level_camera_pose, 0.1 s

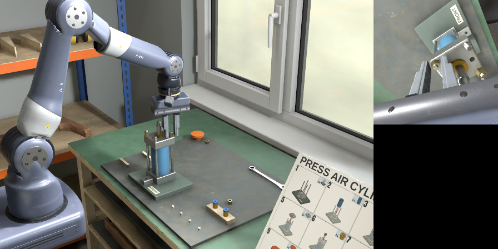R -61 631 1375, 0 100 0, -95 0 -30, 20. Base. Camera 826, -1 40 92, 100 2 0
R485658594500600500405500470020 B500500500

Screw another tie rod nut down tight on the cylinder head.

R485658594500600500405500470000
